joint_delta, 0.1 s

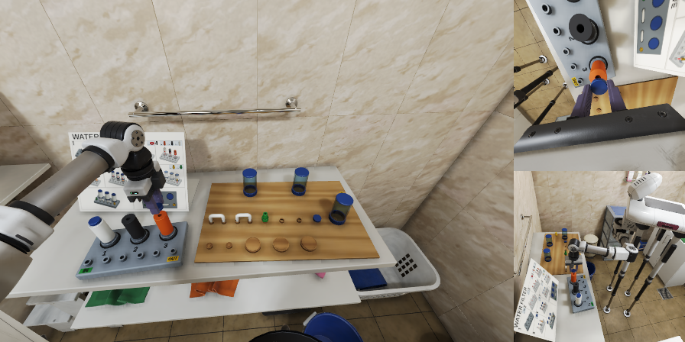R joints -109 101 83 99 78 95 75, 509 433 989, 0 -1 -100, 91 40 0, 29. Torso joints 623. Base. Head 20 39. Camera 250 29 1426, 73 27 -63, 34 -94 0

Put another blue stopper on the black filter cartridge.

R485496511434516503554492 B500500500
